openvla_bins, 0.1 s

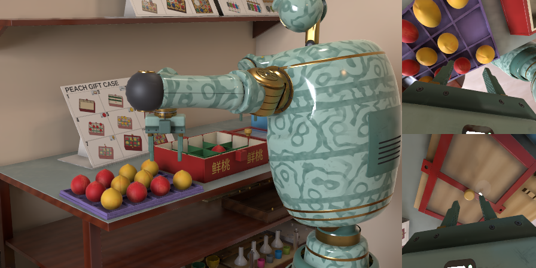R 189 -65 2182, 0 97 22, 100 1 -1, 46. L -100 64 1557, -1 97 24, 100 0 1, 68. Base. Camera 523, 0 -97 -22

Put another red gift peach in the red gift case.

128 128 128 128 128 128 107 125 130 123 128 128 128 157 128 128 128
